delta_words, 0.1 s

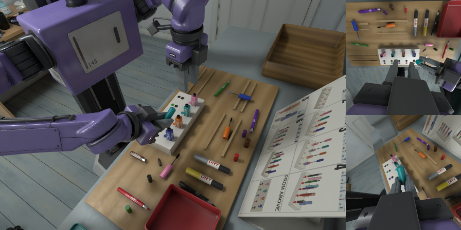R -55 447 383, 54 59 60, 63 19 -75, 17. L 13 357 431, 0 100 0, -67 0 -74, 30. Base. Camera 610, -6 74 67, 100 7 0

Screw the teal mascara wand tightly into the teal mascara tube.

R right 48 up 7 away 31 tipaway 13 ccw 3 tipright 24 close 17 L right 0 B500500500
